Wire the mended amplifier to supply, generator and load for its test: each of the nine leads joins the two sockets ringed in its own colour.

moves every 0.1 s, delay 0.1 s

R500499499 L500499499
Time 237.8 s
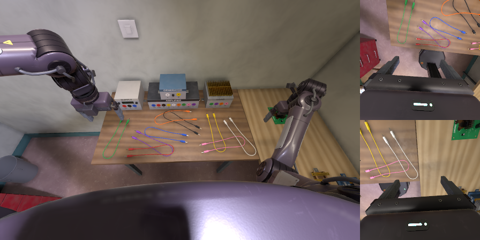C558 R621652349500600500600500507110e574616273 L425619326500600500600500507110e384519271

B503501500
B511502499
B522504497
B532507496
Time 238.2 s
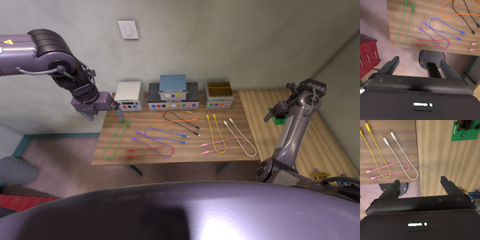C557 R620651350500600500600500507110e574616274 L425618327500600500600500507110e384519272

B538508496
L498502502 B540508496
B539508496
B535508496
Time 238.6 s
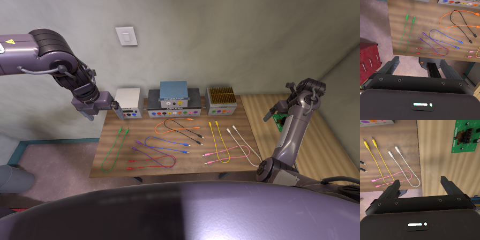C558 R621652349500600500600500507110e575615270 L425619327500600499600500507110e386519269

B528506497
R500498495 B518504498
B507501499
hold
